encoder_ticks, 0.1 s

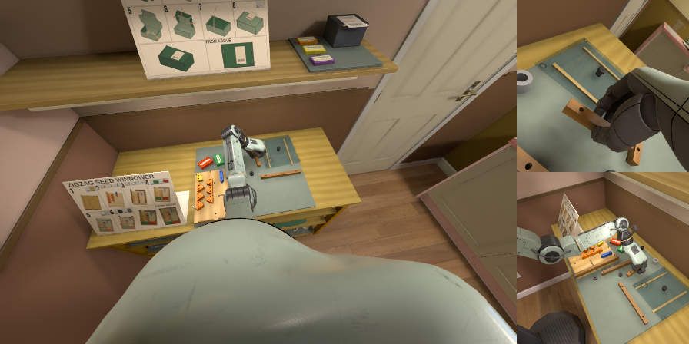R joints 10 36 59 -36 -89 81, 703 -227 79, 1 0 -100, -3 -100 0, 13, tips 20 42 148, 31 73 150, 8 74 149, -13 51 68. Torso joints 748. Base. Head -20 57. Camera 96 -24 876, 52 -19 -84, -34 -94 0
2159,2459,2716,1634,1039,2970,13,20,42,148,31,73,150,8,74,149,-13,51,68,748,0,0,2048,1820,2693

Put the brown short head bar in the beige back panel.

2136,2411,2851,1650,1024,2841,0,22,59,143,30,66,147,7,65,146,-13,51,67,748,0,0,2048,1820,2693
